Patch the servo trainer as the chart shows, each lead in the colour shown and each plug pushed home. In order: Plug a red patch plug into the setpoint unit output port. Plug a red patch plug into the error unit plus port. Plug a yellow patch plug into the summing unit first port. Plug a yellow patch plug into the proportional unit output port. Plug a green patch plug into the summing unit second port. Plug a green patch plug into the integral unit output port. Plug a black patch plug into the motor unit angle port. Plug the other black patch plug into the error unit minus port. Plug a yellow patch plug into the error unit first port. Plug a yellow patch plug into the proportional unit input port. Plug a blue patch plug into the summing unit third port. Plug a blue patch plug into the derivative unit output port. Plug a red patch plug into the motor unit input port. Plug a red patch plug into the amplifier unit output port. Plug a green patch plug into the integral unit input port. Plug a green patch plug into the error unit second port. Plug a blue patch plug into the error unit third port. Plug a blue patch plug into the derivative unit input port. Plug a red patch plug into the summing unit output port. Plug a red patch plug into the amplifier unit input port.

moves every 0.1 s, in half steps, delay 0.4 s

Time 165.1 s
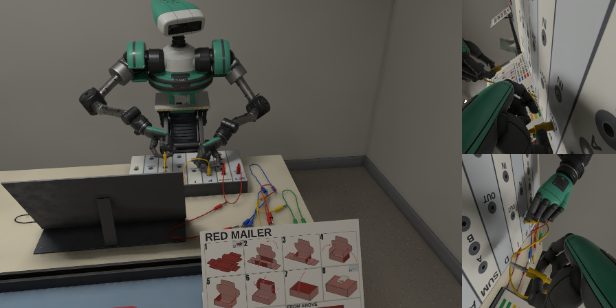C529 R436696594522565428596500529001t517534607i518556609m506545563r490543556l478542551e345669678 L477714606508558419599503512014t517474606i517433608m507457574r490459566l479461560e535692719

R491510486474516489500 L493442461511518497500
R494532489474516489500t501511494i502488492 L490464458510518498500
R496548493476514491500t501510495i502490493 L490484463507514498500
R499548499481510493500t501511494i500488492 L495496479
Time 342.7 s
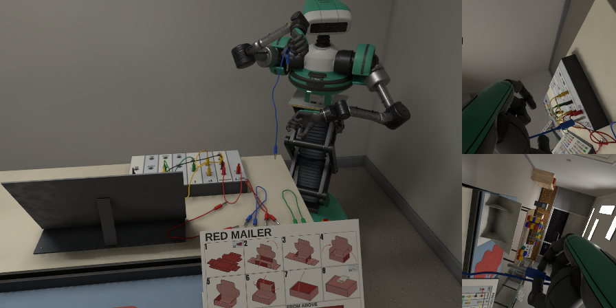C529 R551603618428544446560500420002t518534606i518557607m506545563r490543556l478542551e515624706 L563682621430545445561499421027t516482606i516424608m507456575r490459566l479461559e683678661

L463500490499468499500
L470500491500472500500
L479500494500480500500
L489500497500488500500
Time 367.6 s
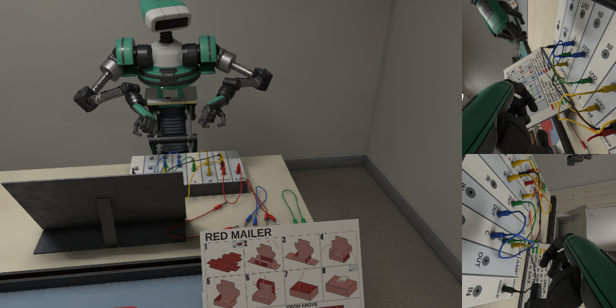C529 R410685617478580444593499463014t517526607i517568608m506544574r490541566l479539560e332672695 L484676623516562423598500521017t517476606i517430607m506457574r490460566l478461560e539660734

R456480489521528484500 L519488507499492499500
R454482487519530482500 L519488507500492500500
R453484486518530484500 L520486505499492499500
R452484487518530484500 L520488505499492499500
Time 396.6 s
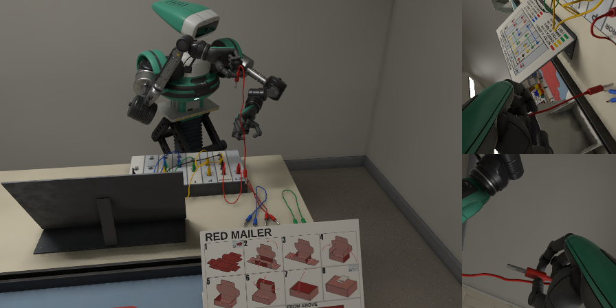C529 R508610584557544431577500564002t517534606i520557608m507545562r490543556l478542551e415652612 L518670585533544416594494533018t517476606i517430608m506456574r490460566l479461559e553663709

L491488527523500511500
L488488536530498515500
L486486539532498516500
L486488539533500515500
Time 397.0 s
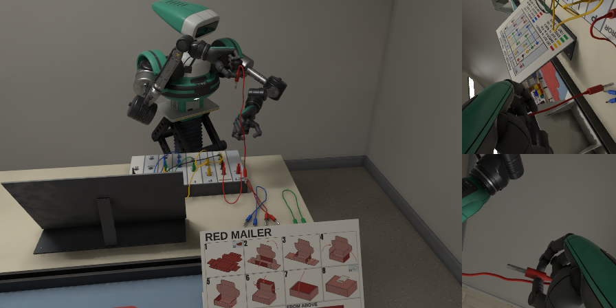C529 R508610584557544431577500564002t517534606i520557608m507545562r490543556l478542551e415652612 L518671586532545417594494533018t517476606i517430608m506456574r490460566l479461559e553663709

L486486539533500515500
L485488536533500515500
L490490529527500512500
R503496503 L495492523519500509500
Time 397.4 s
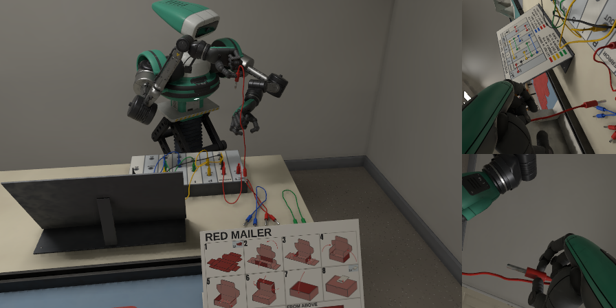C529 R508610584557544431577500564002t517534606i520557608m507545562r490543556l478542551e415652612 L516669593528563428594497533018t517476606i517430608m506456574r490460566l479461559e555659709

R510484510 L501496520506500505500
R520468519500502500500 L508498521494504500500
R541456536 L516500529487508496500
R559450551 L521498536482510496500
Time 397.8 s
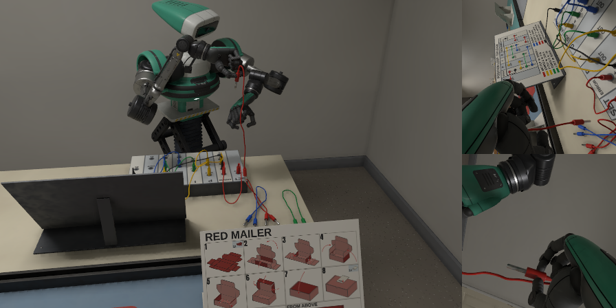C529 R508610584557544431577500564002t517534606i520557608m507545562r490543556l478542551e415652612 L513667601520580444594499533018t517476606i517430608m506456574r490460566l479461559e554655707

R570452560499502499500 L527496539480512498500
R570456563t502509496 L529494539482512496500
R570456560t502510495i501490494 L532492536482510496500
R567452558500502500500t502512494i501488493 L532492536482512496500
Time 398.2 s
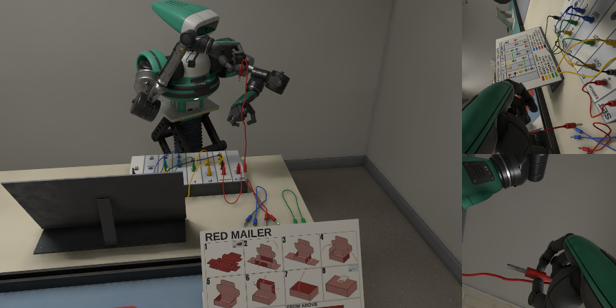C529 R513605587557544431578500563002t517534606i520557608m507545562r490543556l478542551e420647612 L514667606518579442595500530018t517476606i517430608m506456574r490460566l479461559e557657711

R557442551t502514493i502487492 L535490536479512496500
R542432540499502499500t503516492i501486491 L539486534479512496500e517508558
R525434523499502499500t504517490i499485489 L542484534482512496500
R509446508 L546482533482512496500
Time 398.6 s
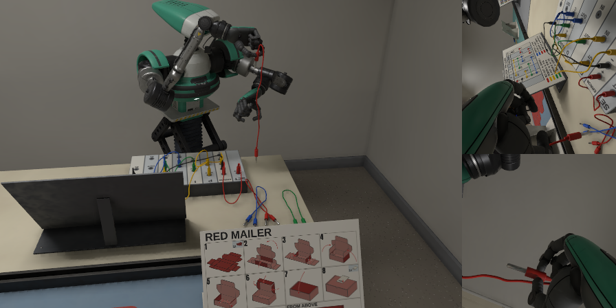C529 R528595600556544430578500562002t518534606i519557607m507545562r490543556l478542551e434637614 L520665614515570430597502522018t517476606i517430608m506456574r490460566l479461559e562661723

R499468501i503485490 L548480531482510496500
Rt501515492i503486491 L548480528482510496500
R499498499t501510495i502490494 L540484524484510496500
Rt500507497i501493496 L530488518489506497500
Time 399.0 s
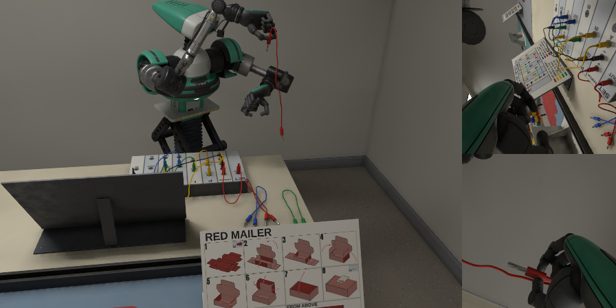C529 R537582608554544429579500561001t518534606i519556607m507545562r490543556l478542551e444624620 L528662621510558419599502513018t517476606i517430608m506456574r490460566l479461559e566663735

L516492509494504500500
hold
L500498500500500500500
hold
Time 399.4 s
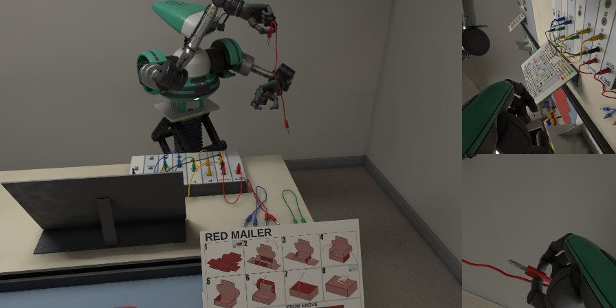C529 R537578609555544429579500561001t519534606i519557607m507545562r490543556l478542551e445621621 L537658627505546411600500505018t517476606i517430608m506456574r490460566l479461559e566665745

hold
L500500500
hold
hold
